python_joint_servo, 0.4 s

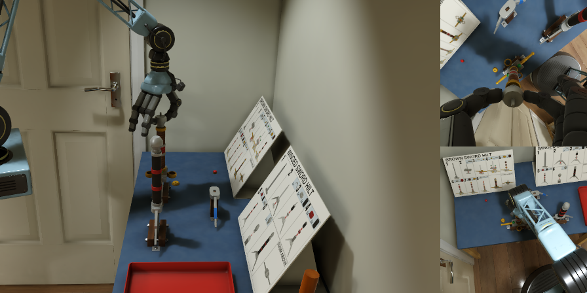R joints -28 15 -29 117 9 50 151, 600 30 281, 1 0 -100, -92 -40 -1, 35, tips 0 -31 158, 30 95 176, 0 27 160, -30 95 176. Torso joints 448. Camera 113 -1361 791, 42 82 -37, 90 -44 4
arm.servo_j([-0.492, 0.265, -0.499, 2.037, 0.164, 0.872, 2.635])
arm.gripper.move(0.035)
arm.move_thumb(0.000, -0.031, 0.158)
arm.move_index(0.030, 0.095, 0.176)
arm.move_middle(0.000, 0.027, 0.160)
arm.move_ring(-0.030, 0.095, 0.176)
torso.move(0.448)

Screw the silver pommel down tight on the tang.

arm.servo_j([-0.422, 0.255, -0.419, 2.036, 0.136, 0.870, 2.212])
arm.gripper.move(0.038)
arm.move_thumb(0.000, -0.033, 0.158)
arm.move_index(0.030, 0.095, 0.175)
arm.move_middle(0.000, 0.029, 0.160)
arm.move_ring(-0.030, 0.097, 0.176)
